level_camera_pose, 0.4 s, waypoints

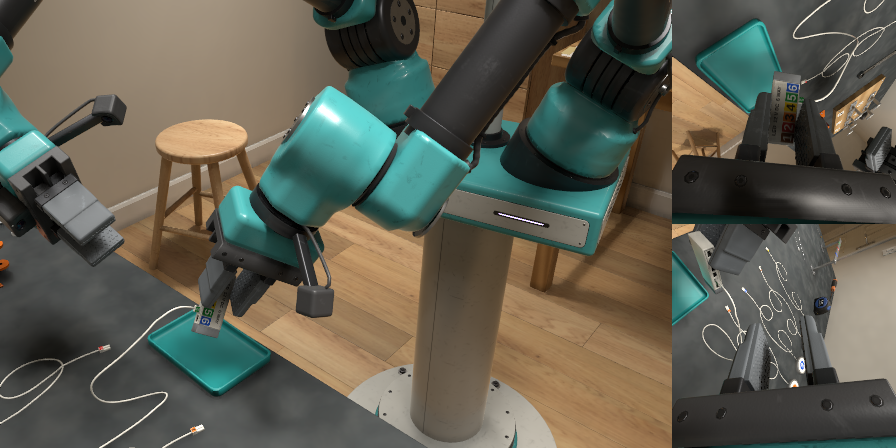R -222 332 522, 75 33 -57, 6 -89 -45, 30. L -109 404 531, -57 82 -4, -78 -56 -29, 24. Camera 1330, 0 52 85, 100 0 0
R445583380575533443506411455030 L473601383443582496422444471024

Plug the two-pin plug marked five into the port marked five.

L471604387445580476417446513000
